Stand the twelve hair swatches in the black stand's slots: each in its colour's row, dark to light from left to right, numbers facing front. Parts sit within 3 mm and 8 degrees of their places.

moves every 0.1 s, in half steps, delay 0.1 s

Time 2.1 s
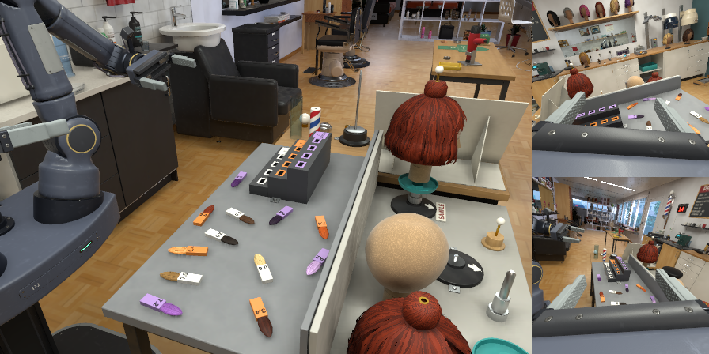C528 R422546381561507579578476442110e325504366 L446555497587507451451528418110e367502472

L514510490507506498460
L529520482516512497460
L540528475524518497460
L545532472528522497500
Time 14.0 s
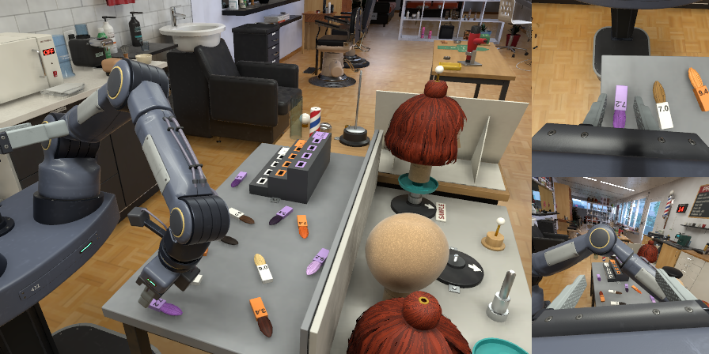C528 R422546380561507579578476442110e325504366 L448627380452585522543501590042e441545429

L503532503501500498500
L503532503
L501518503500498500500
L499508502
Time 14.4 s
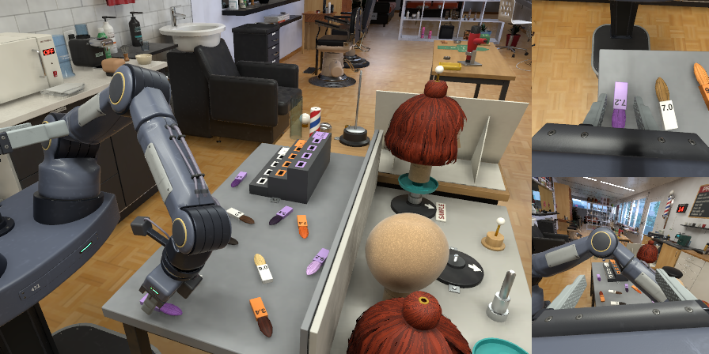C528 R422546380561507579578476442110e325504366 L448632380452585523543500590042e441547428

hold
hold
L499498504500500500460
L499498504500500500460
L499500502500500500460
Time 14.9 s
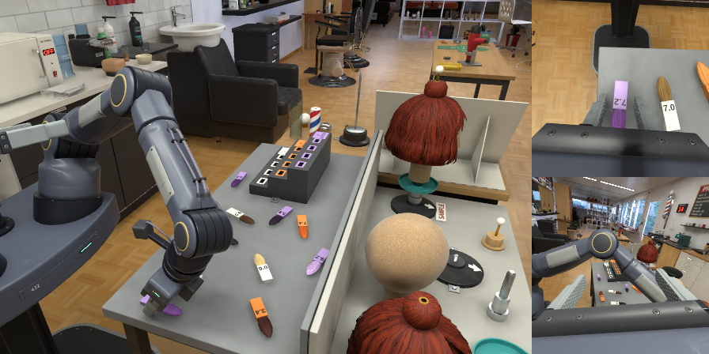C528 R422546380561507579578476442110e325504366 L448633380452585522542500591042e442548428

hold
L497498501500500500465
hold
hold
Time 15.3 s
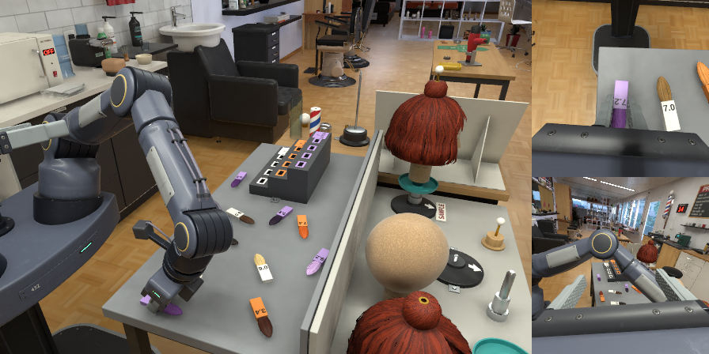C528 R422546380561507579578476442110e325504366 L448633380452585523542500591021e442548428

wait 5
L502482507495500490500
L508464515492500480500
L519452531489500475500e483432551
L532456550489500475500
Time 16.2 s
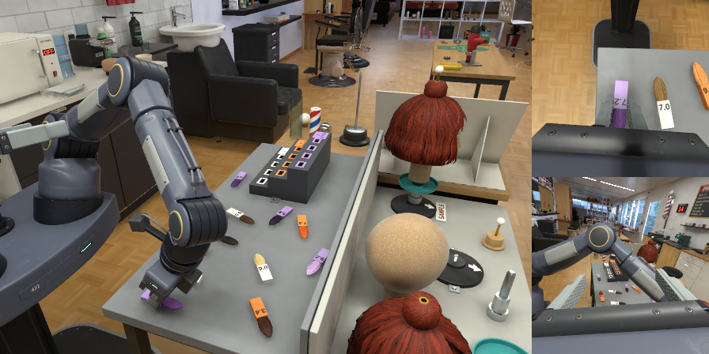C528 R422546380561507579578476442110e325504366 L449629382458588520542500591021e440542431

L544458567489498475500
L548460574490498474500
L552460580490498474500
L551462582490500474500
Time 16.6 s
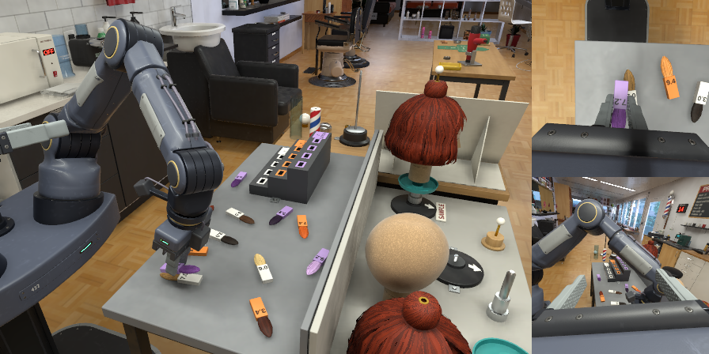C528 R422546380561507579578476442110e325504366 L458621394475596512541500591021e436528446

L553468582490500474500
L553468582490500474500
L551470582490498474500
L551472582490498474500
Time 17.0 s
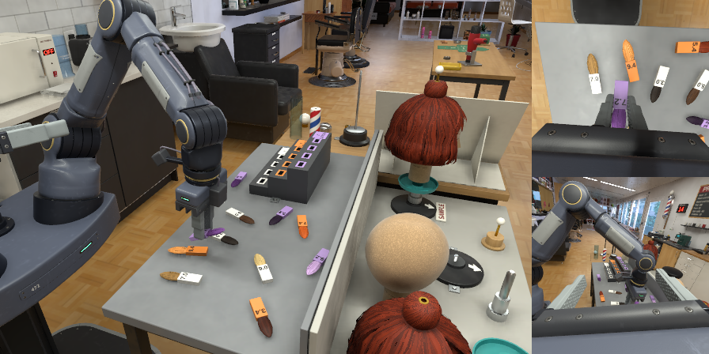C528 R422546381561507579578476442110e325504366 L469614411494600504541499591021e429518462

L553472582490498474500
L556472581490498474500
L555472583490500472500
L552476580490500474500
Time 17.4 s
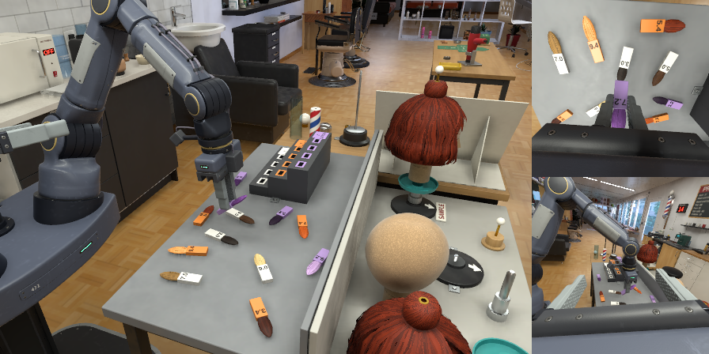C528 R422546381561507579578476442110e325504366 L481608429513599496539499592021e421512476

L552476580488498473500
L553476582488498473500
L555476583490498474500
L556478581490498474500
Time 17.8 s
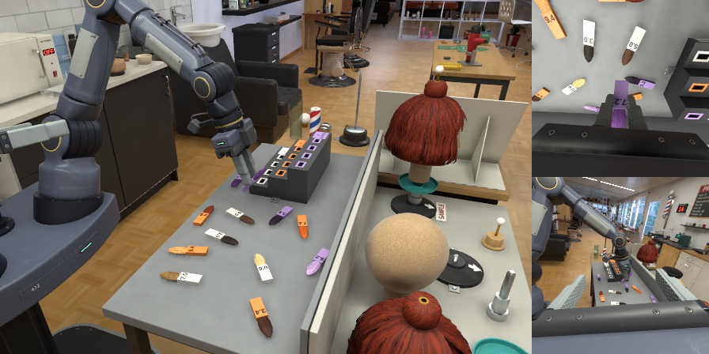C528 R422546381561507579578476442110e325504366 L493603446533594488538499592021e414510487

L556478581490500474500
L555478583490500474500
L554480580490498474500
L555482583488498471500
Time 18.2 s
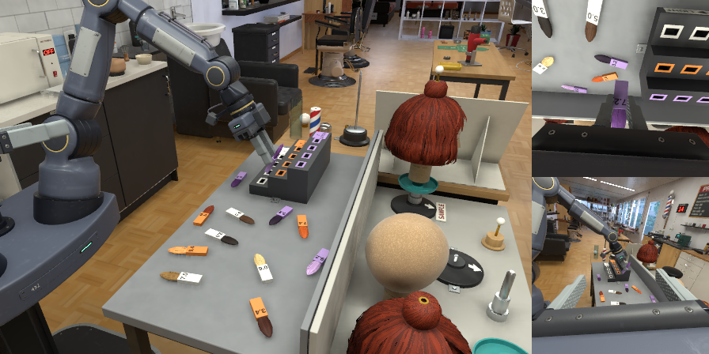C528 R422546381561507579578476442110e325504366 L505599463549585481538499593021e411510494

L556486581488500473500
L556488579490500474500
L553494570490498474500
L546502559490498474500
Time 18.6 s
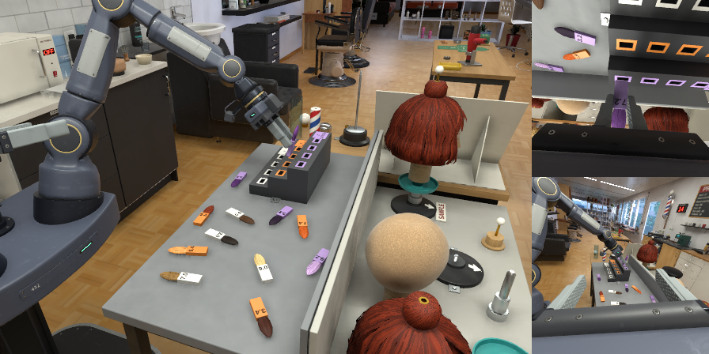C528 R422546381561507579578476442110e325504366 L517596480565572475537500593021e412514503

L535514541490500472500
L524518523490500474500
L513510513493498483500
hold
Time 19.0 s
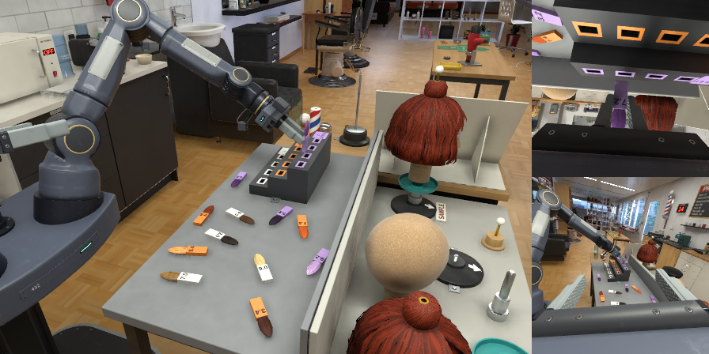C528 R422546381561507579578476442110e325504366 L526599489577556470536500593021e414526520

hold
hold
hold
hold
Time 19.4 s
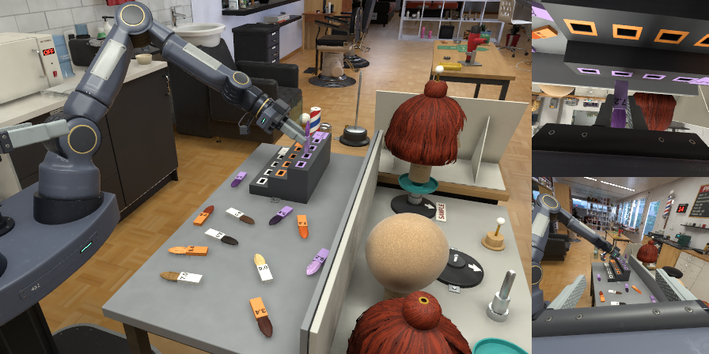C528 R422546381561507579578476442110e325504366 L526599490579553470535500594021e414528523

L496498499
L495498496
hold
L498498499
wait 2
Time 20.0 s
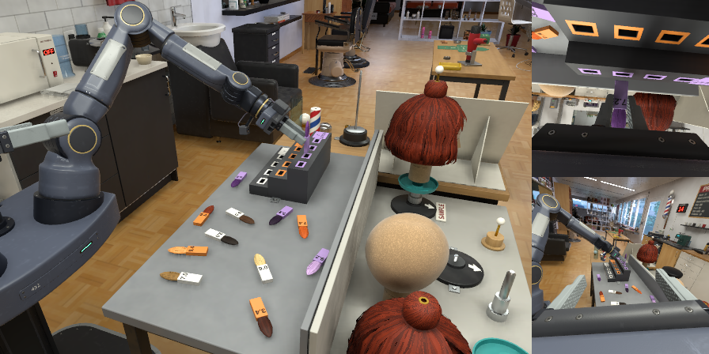C528 R422546381561507579578476442110e325504366 L526599490579553470535500594021e414528523

L498506499
L497512501
L497520501
L497522501
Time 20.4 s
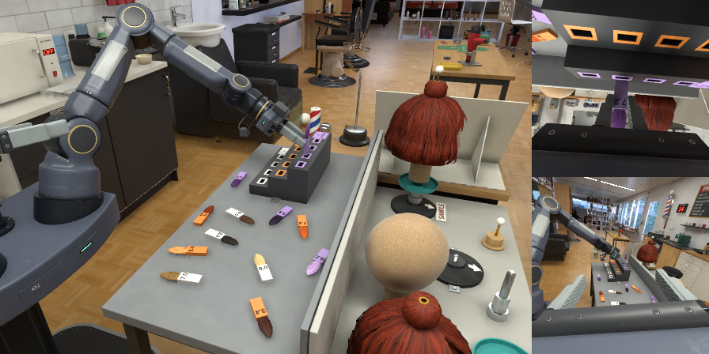C528 R422546381561507579578476442110e325504366 L526601490579553470535500594021e414529524

L498522499
L498518499
L496510499
hold
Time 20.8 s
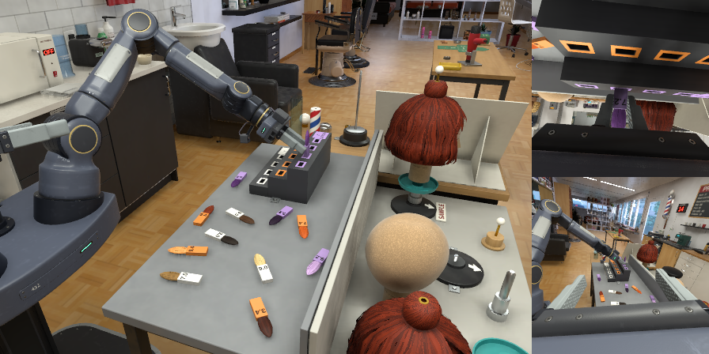C528 R422546381561507579578476442110e325504366 L526606490579553470535500594021e416533527

L498498499
hold
L498498499500500500521
hold
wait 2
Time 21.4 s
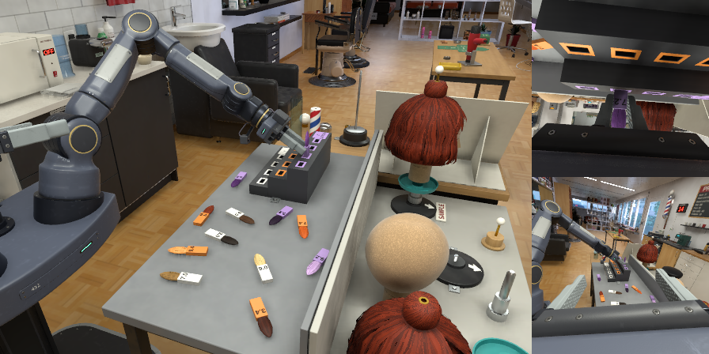C528 R422546381561507579578476442110e325504366 L526606490579553470535500594022e416534527

hold
hold
L496496501
L484486503508506502500
L473478506515512505500
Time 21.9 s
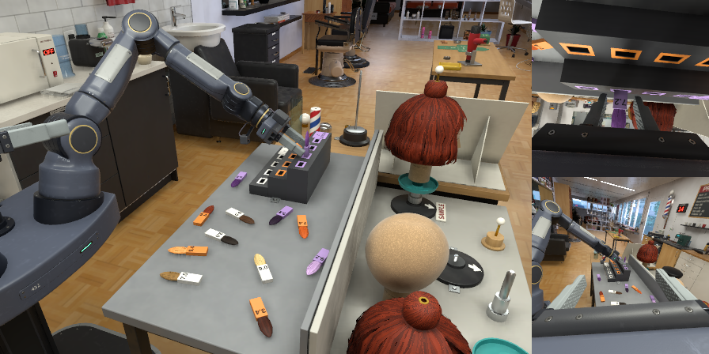C528 R422546381561507579578476442110e325504366 L526606490579553470535500594042e416534527

L468472507523518505500
L467474506529522509500
L466474502530524510500
L465476497530524510500
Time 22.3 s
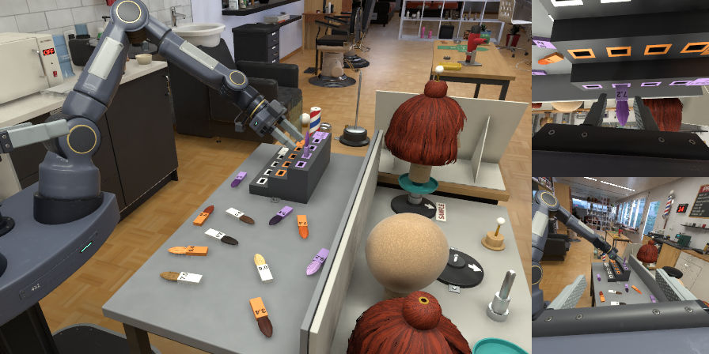C528 R422546381561507579578476442110e325504366 L520601492573562470547488588042e412524519

L466482489530524510500
L469486479530524510500
L473494472531524508500
L477500467531524508500
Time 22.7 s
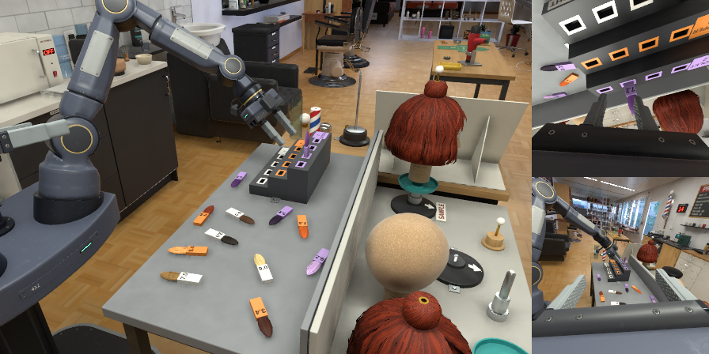C528 R422546381561507579578476442110e325504366 L514598489563573473562474574042e409516510

L483504463530524510500
L487508462530524510500
L490512465530524510500
L491514463530524510500
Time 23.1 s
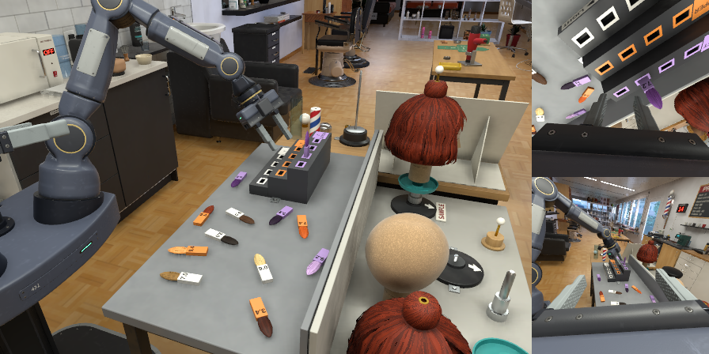C528 R422546381561507579578476442110e325504366 L510599482554582480576464554042e410514504

L493514464530524510500
L494514467529524509500
L496516467529524509500
L497518465531524508500
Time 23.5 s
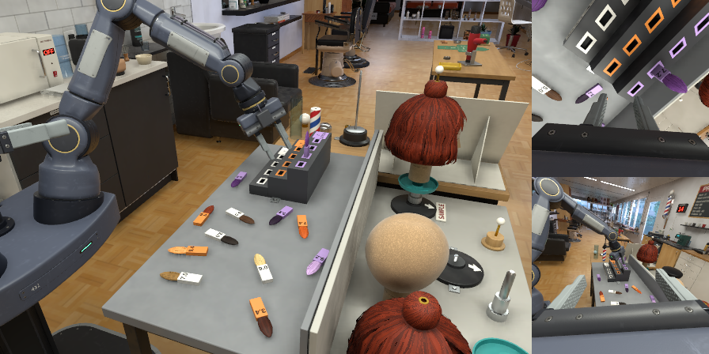C528 R422546381561507579578476442110e325504366 L509602475545589490586460531042e415515500

L497518465531524508500
L496518467531524508500
L497522470530524510500
L499522470529522509500
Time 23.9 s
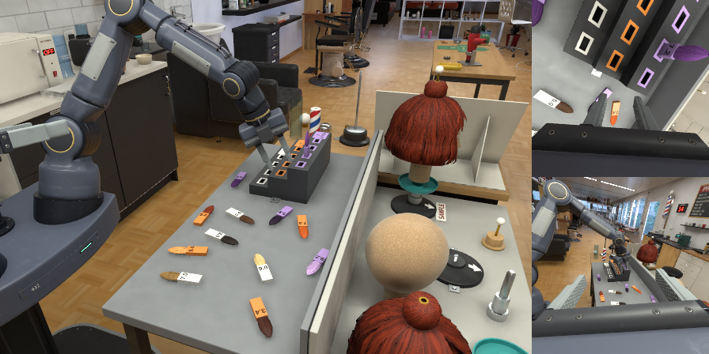C528 R422546381561507579578476442110e325504366 L509606468538592504592462505042e423517494

L499522470529522509500e540518473
L498524472529524507500
L498526472531524508500
L498528474530524510500
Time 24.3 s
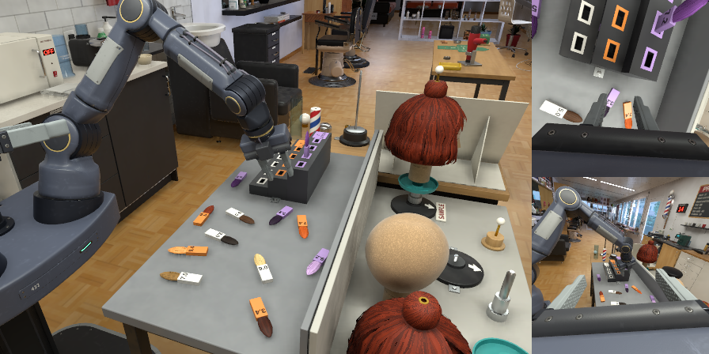C528 R422546381561507579578476442110e325504366 L509611461534592518593469482042e431520488

L499530477530524510500
L500532481529524507500
L500532485529524507500
L499534489529522509500
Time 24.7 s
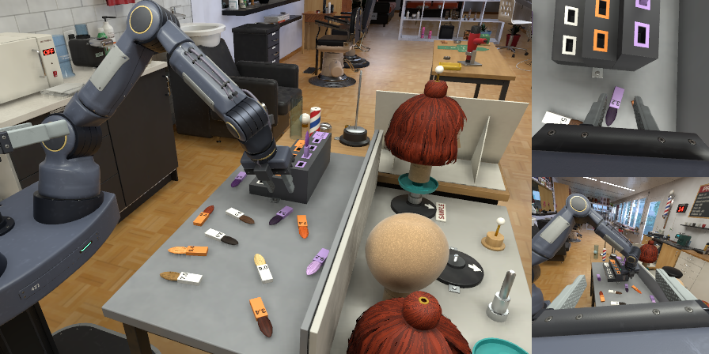C528 R422546381561507579578476442110e325504366 L509618456532589532590482460042e438525479

L500536494529522509500
L499534497527520507500
L498520499518514504500
L498506499
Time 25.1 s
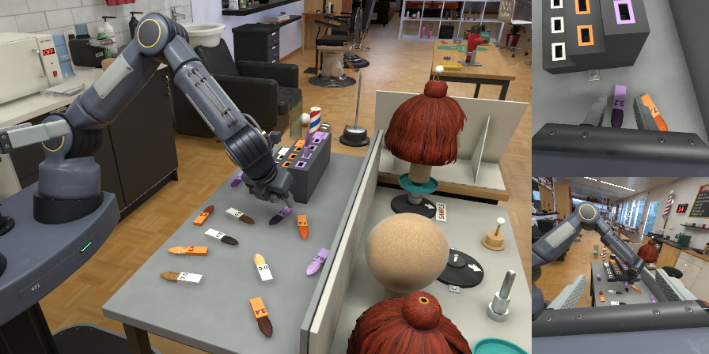C528 R422546381561507579578476442110e325504366 L509626454533583545582498444042e444530471

hold
hold
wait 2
L499498502
hold
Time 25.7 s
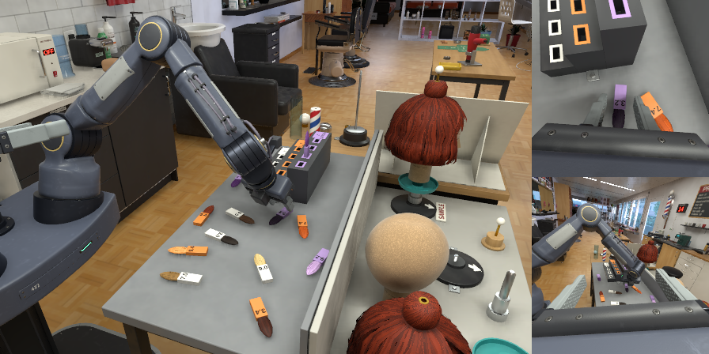C528 R422546381561507579578476442110e325504366 L509627454534582547581500441042e445531470

hold
hold
L499516502
L499532502
L499532502
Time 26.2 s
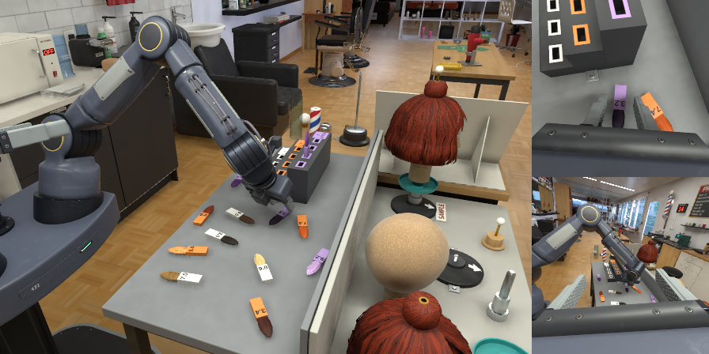C528 R422546381561507579578476442110e325504366 L510628455534582547581500442042e445532470

L499520502
L499508502
L497502501498500499500
hold
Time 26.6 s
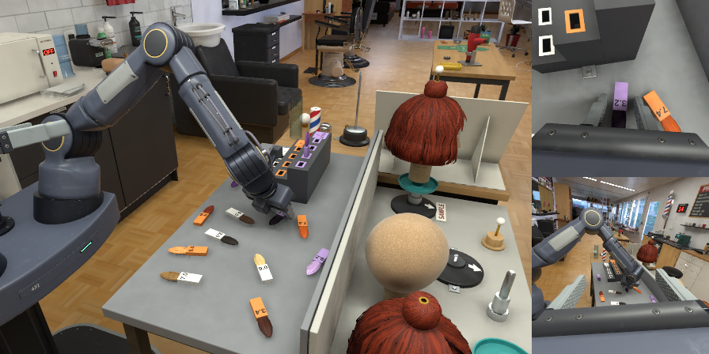C528 R422546381561507579578476442110e325504366 L510633455533582547581500442042e447534468

L498498499500500500460
L500498500500500500460
L500498500500500500460
L497498501
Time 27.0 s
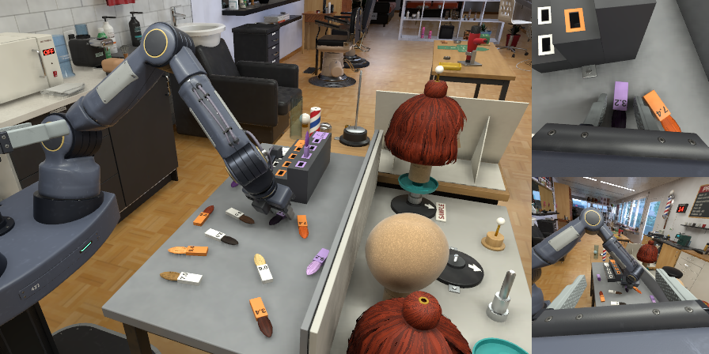C528 R422546381561507579578476442110e325504366 L510633455533582546581500442042e447534469

hold
L497498501500500500471
hold
hold
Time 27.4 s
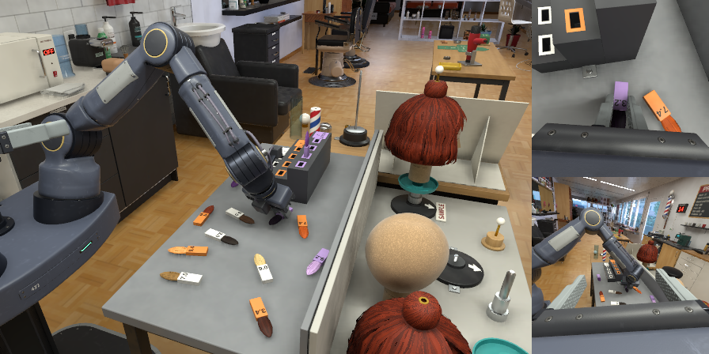C528 R422546381561507579578476442110e325504366 L510633455533582546581500442021e447534469

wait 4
L492480499492494498500
L485462500485488495500
L475450505477480493500
L468450509473476491500
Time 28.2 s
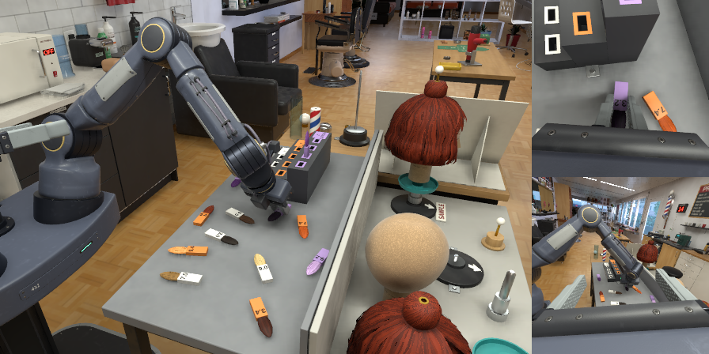C528 R422546381561507579578476442110e325504366 L508629455533584543584495445021e444531471

L463450516471476493500
L464454522471476493500
L469456530470476490500
L474456536470476490500
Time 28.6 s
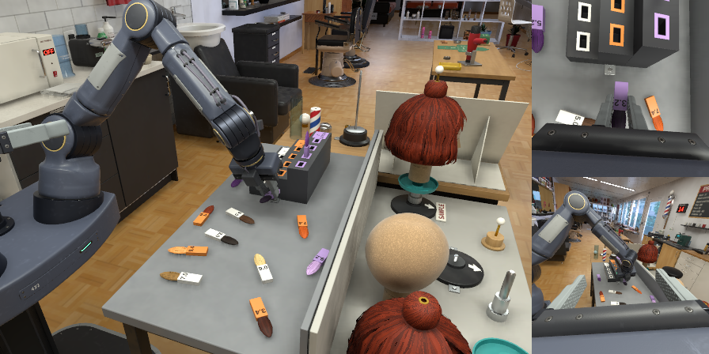C528 R422546381561507579578476442110e325504366 L501619458532590531591481463021e434521481

L480458544471476493500
L487460548471474493500
L492464550471476493500
L498466552471476491500
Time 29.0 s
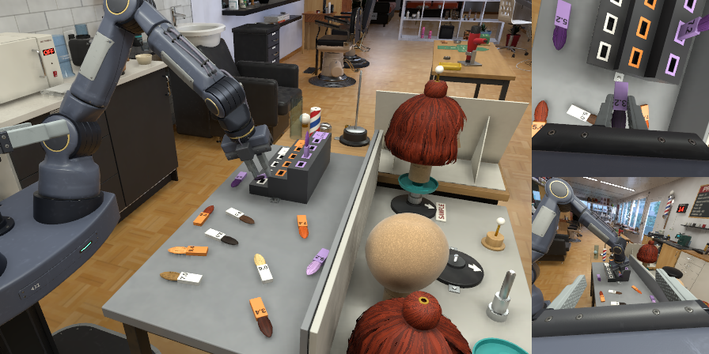C528 R422546381561507579578476442110e325504366 L497611466533593517594469485021e421515491

L504468552471476491500
L508470553471476491500
L514472555471476491500
L516476556471476491500
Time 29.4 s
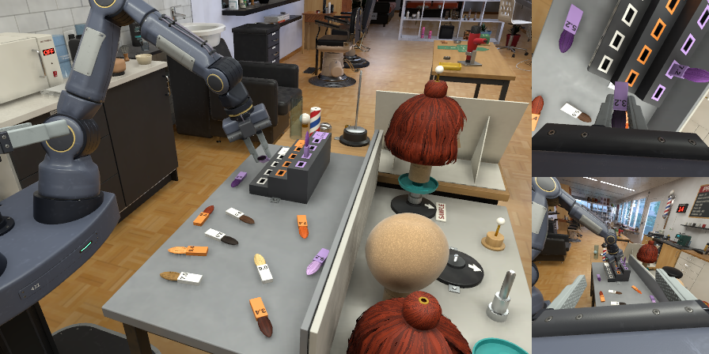C528 R422546381561507579578476442110e325504365 L498604477538593503592462510021e411512498

L521478553471476491500
L525478552470476490500
L526480550470476490500
L528482551471476491500
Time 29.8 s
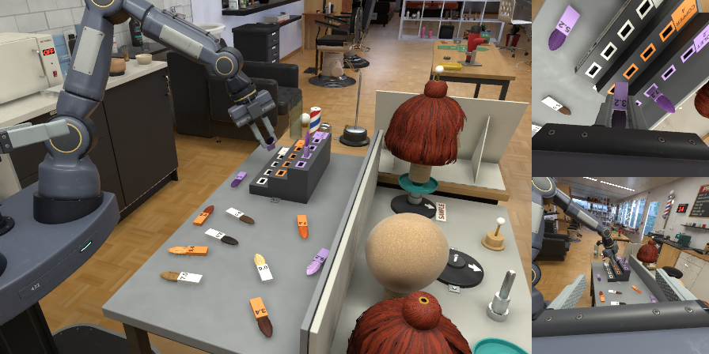C528 R422546381561507579578476442110e325504365 L503600489544589491586461534021e408512502

L533484548471476491500
L535486547471476491500
L538490546470474490500
L541490543470476490500
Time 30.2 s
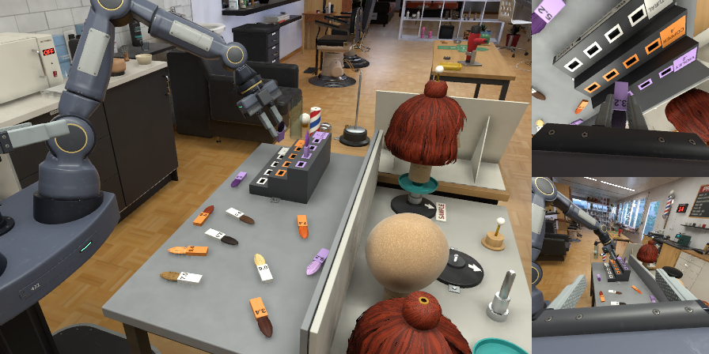C528 R422546381561507579578476442110e325504365 L510596500552583481575466557021e409514506

L543492541471476491500
L545494538471476491500
L547498536470476490500
L550500533471476491500
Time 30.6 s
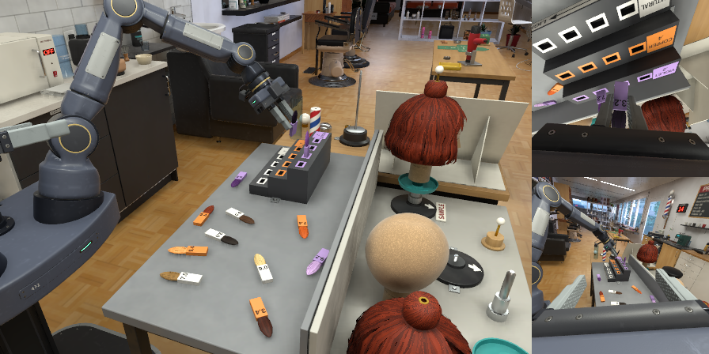C528 R422546381561507579578476442110e325504366 L520595508562574474561476576021e413519512

L552504527471476491500
L551508523471474491500
L546514515471476491500
L534516507476478490500
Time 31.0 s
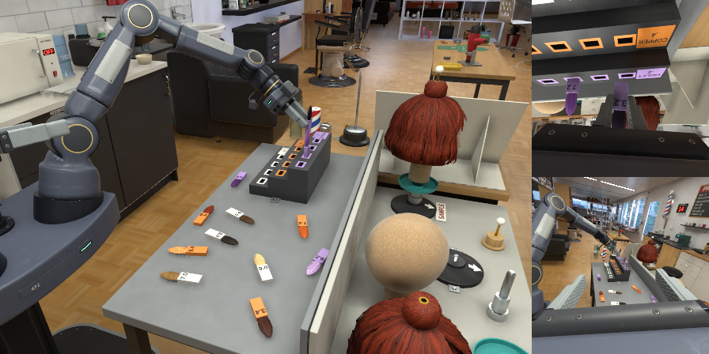C528 R422546381561507579578476442110e325504366 L531597515571564471545491589021e419527518

L518510504485486493500
L504502501
hold
hold
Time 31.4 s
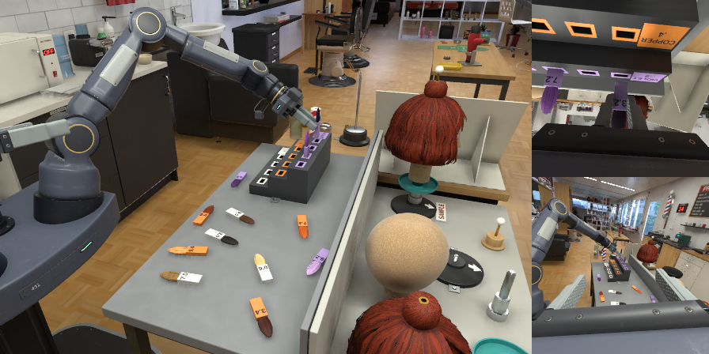C528 R422546381561507579578476442110e325504366 L536599516577557471535500594021e421531521

hold
hold
L497496497
hold
L497496497
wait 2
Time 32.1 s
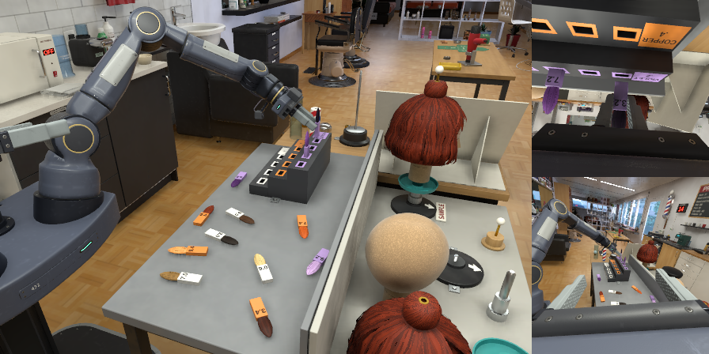C528 R422546381561507579578476442110e325504366 L536599516577557471535500594021e421531521

L496506499499500502500
L498514499501500504500
L498520499
L498522499
L497522501
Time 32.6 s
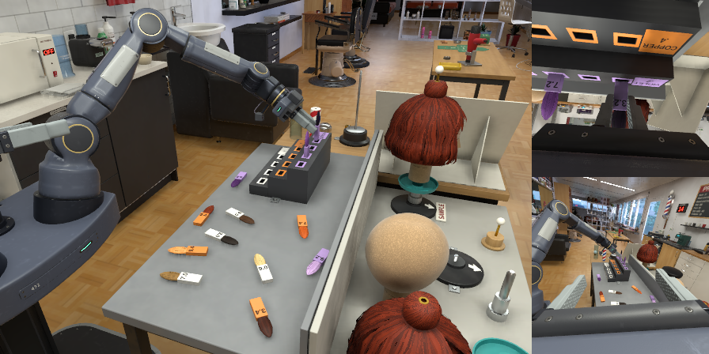C528 R422546381561507579578476442110e325504366 L536602515575559471536500593021e423532521

L496522501
L496510499
hold
hold
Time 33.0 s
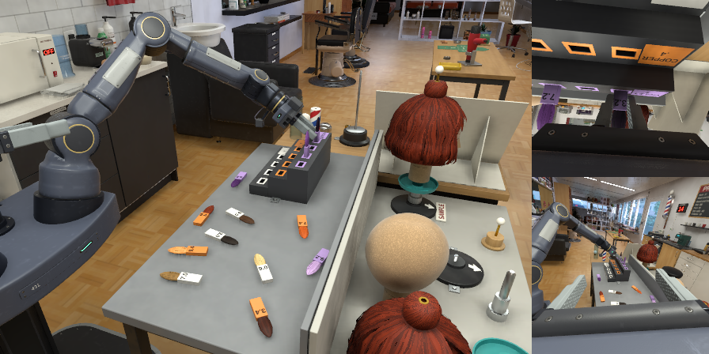C528 R422546381561507579578476442110e325504366 L536606516576559471535500594021e423534523

L496498499500500500521
hold
hold
hold
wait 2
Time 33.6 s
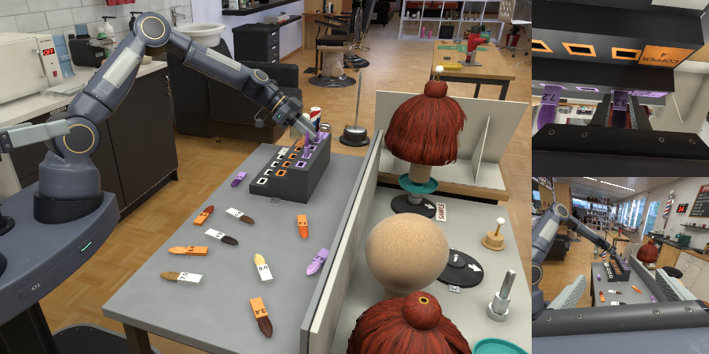C528 R422546381561507579578476442110e325504366 L536606516576559471535500594036e423534523

L496494501502502501500
L482484505507506504500
L468474507513512506500
L459474504520518509500
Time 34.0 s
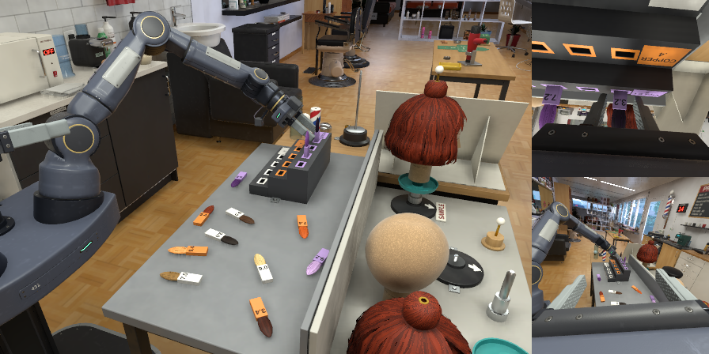C528 R422546381561507579578476442110e325504365 L535606516574561471537499593042e423533522

L455482502525524512500
L452488499527526513500
L453494497527524513500
L452500493527524513500
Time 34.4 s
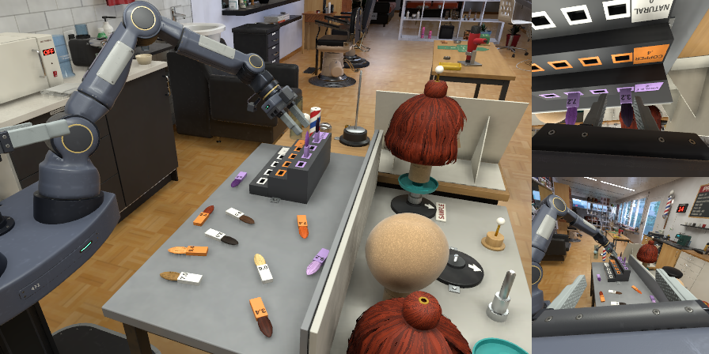C528 R422546381561507579578476442110e325504365 L526602517564571471552487584042e419526517

L451502490527526513500
L453506489527526513500
L454510487527526513500
L454512487527524513500
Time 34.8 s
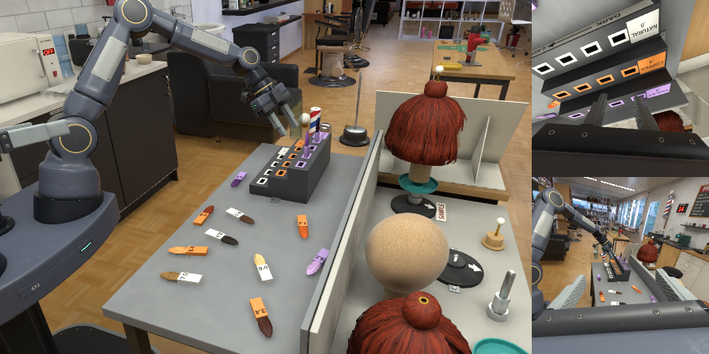C528 R422546381561507579578476442110e325504365 L516603515552582476568477570042e416521513

L454512487527526513500
L456512486527526513500
L456516486527526513500
L456516486527524513500
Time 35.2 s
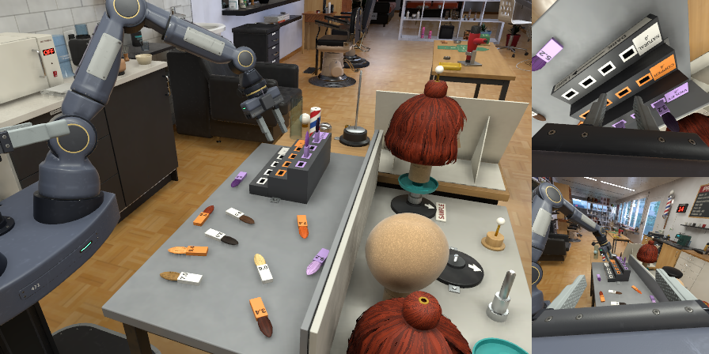C528 R422546381561507579578476442110e325504365 L507606513540590485582472550042e414518509

L456516488527524513500
L458518486527524513500
L458520486527524513500
L459520485527526513500
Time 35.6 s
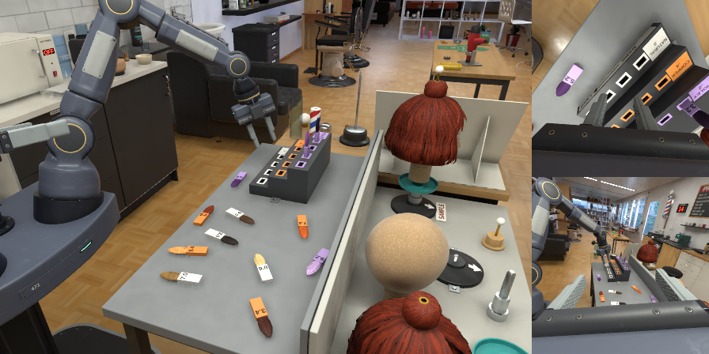C528 R422546381561507579578476442110e325504366 L498610510530595497592472528042e412515505

L458520486527526513500
L461520485527524513500
L463522486527524513500
L463524486527524513500
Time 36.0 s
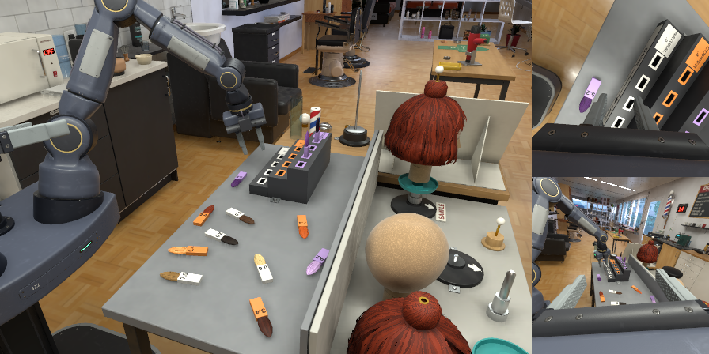C528 R422546381561507579578476442110e325504366 L490614507521597512597478505042e412514502

L463528486527526513500
L466528489527526513500
L468532488527526513500e524510491
L476534490525522512500e532514491
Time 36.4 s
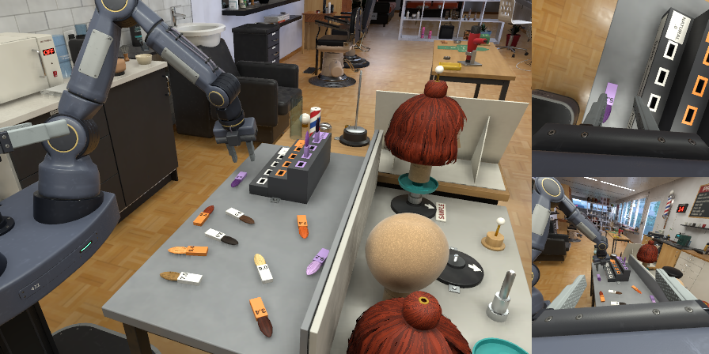C528 R422546381561507579578476442110e325504366 L482620504516595528598488483042e415514499

L483534494524520512500
L492520498515514507500
hold
hold
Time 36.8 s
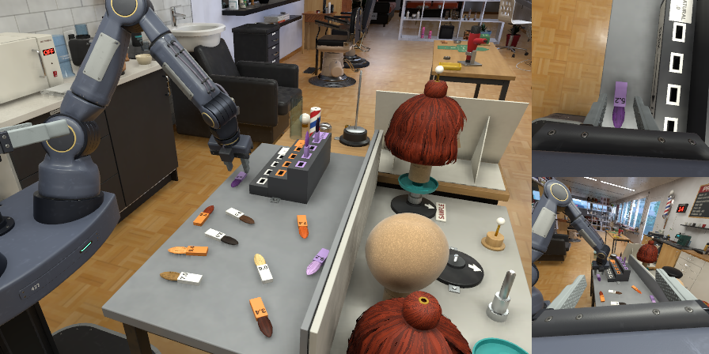C528 R422546381561507579578476442110e325504366 L479627503514590541595500468042e421516497

hold
hold
L497500501
L497502501
hold
